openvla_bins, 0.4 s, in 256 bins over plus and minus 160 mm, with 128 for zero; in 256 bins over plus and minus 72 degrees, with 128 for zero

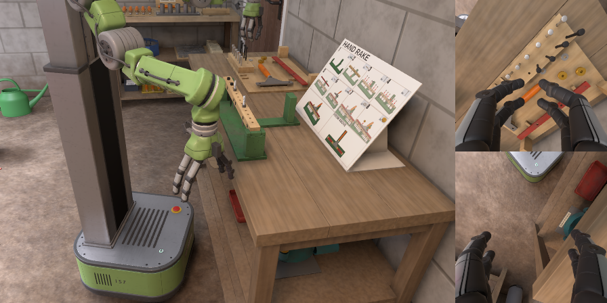R -58 78 925, -4 84 54, 75 -33 57, 126, tips 18 -74 147, 18 74 147, -18 74 147, -18 -74 147. L 105 -518 1646, -5 85 53, 56 -41 72, 22, tips 19 19 147, 18 -19 146, -18 -19 147, -18 19 146. Base. Camera 1399, 4 -84 -54

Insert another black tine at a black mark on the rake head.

128 128 128 128 128 128 255 128 128 128 128 128 128 128 128 128 128 128 128 127 151 158 128 126 127 44 128 128 128 128 128 128 128 128 128 128 128 128 128 128 128
